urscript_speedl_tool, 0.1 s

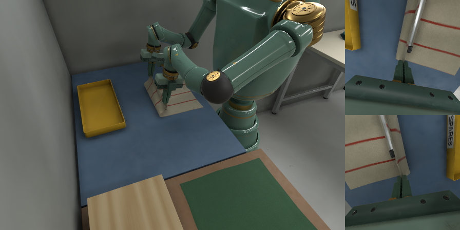R -116 605 984, -17 98 -9, -92 -19 -33, 2. L -35 603 763, -19 98 -7, 92 20 34, 2. Base. Camera 683, 0 67 74, 100 1 0

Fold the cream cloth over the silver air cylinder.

speedl(in_tool([-0.001, -0.094, 0.099, 0.19, -0.01, -0.01]), a=5) # right
rq_move(251) # right
speedl(in_tool([0.002, 0.094, 0.097, -0.17, -0.02, -0.03]), a=5) # left
rq_move(249) # left
set_base([0.000, 0.000, 0.00])
